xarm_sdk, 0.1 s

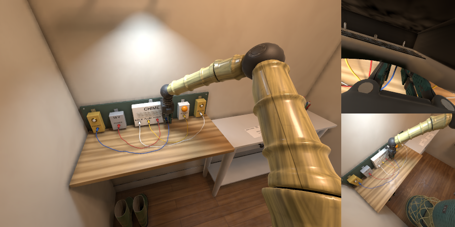R 873 -190 65, 9 0 -100, -1 -100 0, 28. Camera 136 -23 638, 80 -21 -57, -25 -97 0
arm.set_servo_cartesian([872.6, -190.0, 65.0, 180.0, -5.4, -0.5])
arm.set_gripper_position(210)

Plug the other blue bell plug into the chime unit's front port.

arm.set_servo_cartesian([870.2, -190.1, 69.7, 180.0, -5.4, -0.5])
